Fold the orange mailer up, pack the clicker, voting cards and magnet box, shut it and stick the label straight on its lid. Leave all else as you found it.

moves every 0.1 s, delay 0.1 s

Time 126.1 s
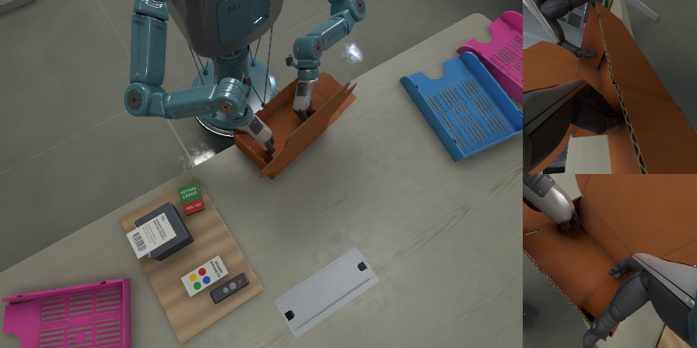C570 R499730363486598514581519445096t513475618i521599626m504601626e420705381 L544742387540589477542504591000t513462624i519451624m503448625e577717476

R497507500490496492500
R498505500493497494500
hold
Rt500499499
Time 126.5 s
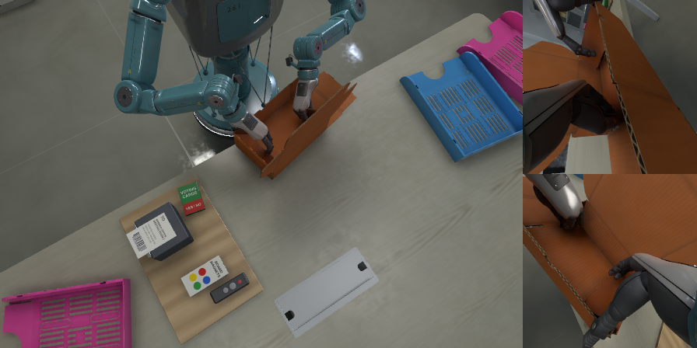C570 R499731363494600503585507447096t513475617i521599626m504601626e414707384 L544742387540589477542504591000t513462624i519451624m503448625e577717476

Rt500498499
Rt500499499
R501501499501500501500t500501500
R501500499501500502500t501502501
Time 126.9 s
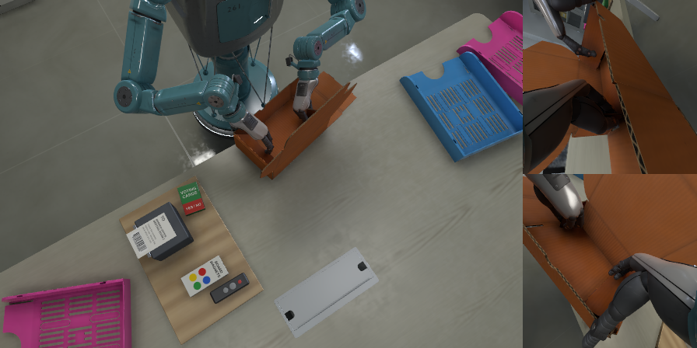C570 R499731363494600504585507447096t513473616i521599626m504601626e414707384 L544742387540589477542504591000t513462624i519451624m503448625e577717476

R501500499
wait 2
Rt500501501
Rt501511505
Rt503515506
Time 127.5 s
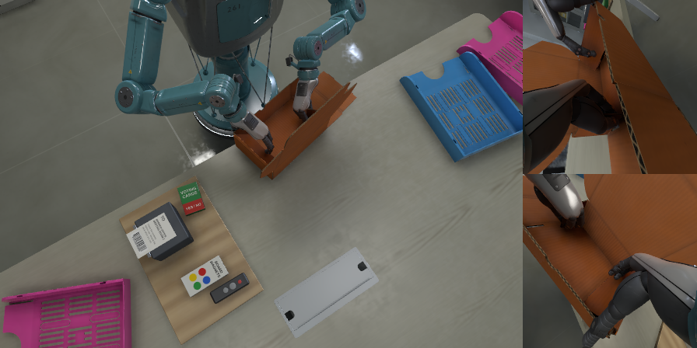C570 R499731363492600504585509447096t513476618i521599626m504601626e415707383 L544742387540589477542504591000t513462624i519451624m503448625e577717476

Rt504520506
Rt505524505
Rt505526503
Rt505526500
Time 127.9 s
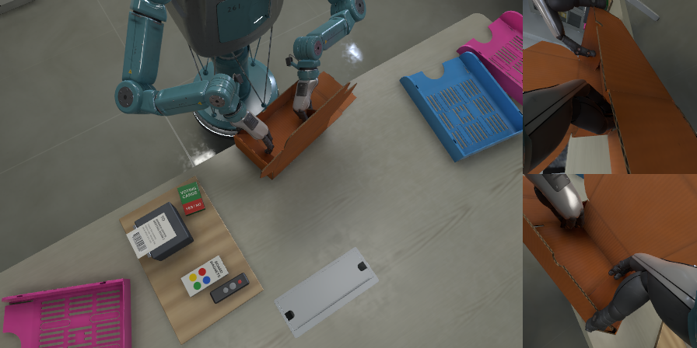C570 R499730363492600504585509448089t517496624i521599626m504601626e415706383 L544742387540589477542504591000t513462624i519451624m503448625e577717476

hold
Rt503514500
hold
hold
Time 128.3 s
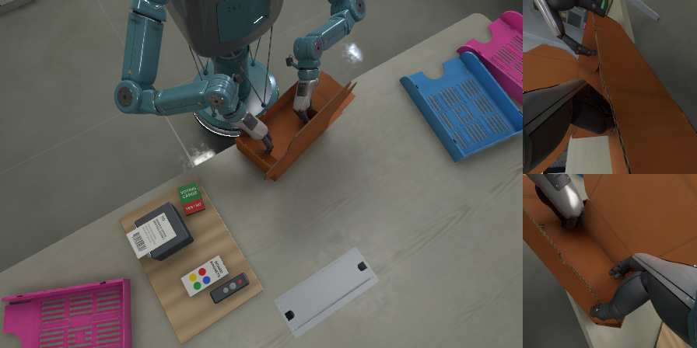C570 R498731363492600504585509448077t519508625i521599626m504601625e415706383 L544742387540589477542504591000t513461624i519450624m503448625e577717476

R501501498500501503500
R499502497499503505500 L501515502
R499502495498505506500
R498502494497506506500
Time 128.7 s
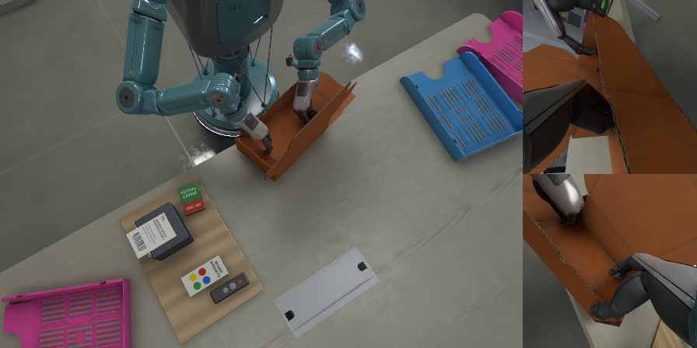C570 R497731362487599503582513445075t520510625i521599626m504602625e417706382 L544742387540589477542505591000t513461624i519450624m503448625e577717476

R498502493497506506500 L502516502
R497502493497506505500
R497502493498505504500
R497502492499505503500t493478498
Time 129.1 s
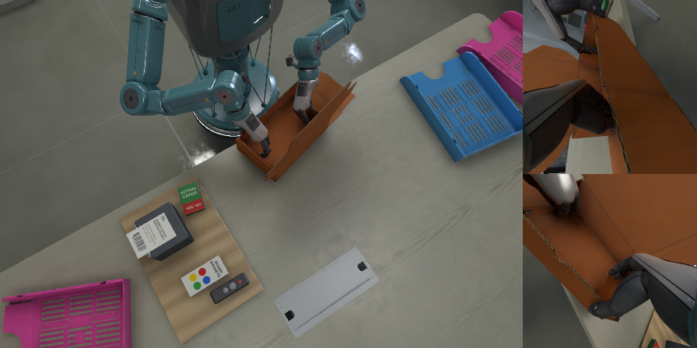C570 R496731361480598501577516439074t523511625i521599626m505602625e419706381 L544742387540589477542505591000t513461624i519450624m503448625e577717476

R496501492499505502500t491477497
R497501493499504501500t492478496
Rt499495499
Rt502505501
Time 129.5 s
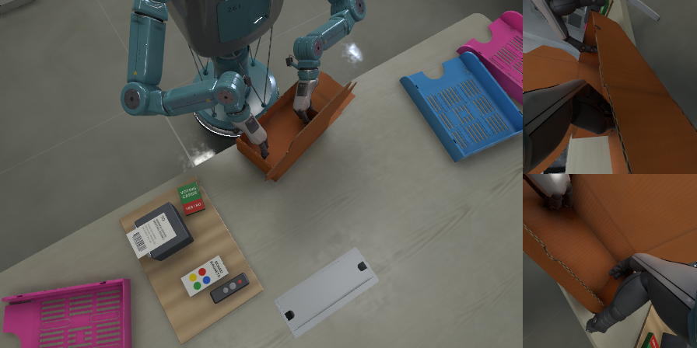C570 R495731359478598501574517435096t514488622i521599626m506601626e420705381 L544742387540589477542505591000t513461624i519450624m503448625e577717476

Rt503508502
Rt502506501
R498500496
R497501495
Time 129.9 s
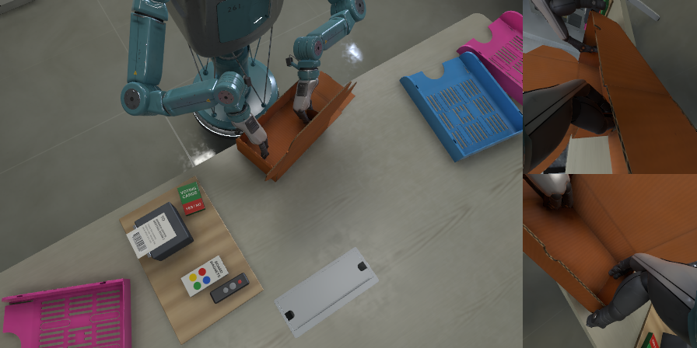C570 R495731359478598501574517435088t517496624i521599626m506601626e420705381 L544742387540589477542505591000t513461624i519450624m503448625e577717476

R496503494
R496504494
R496506494500502501500
R496507494
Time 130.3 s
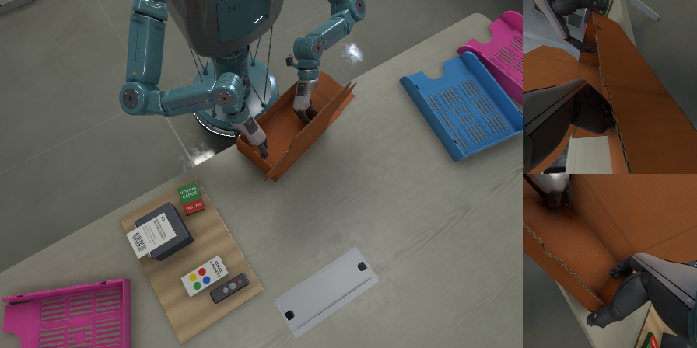C570 R495732359479598501575516436088t517497624i521599626m507600625e419705381 L544742387540589477542505591000t513461624i519450624m503448625e577717476

R496508495
R496509495
R496509495
R496508495
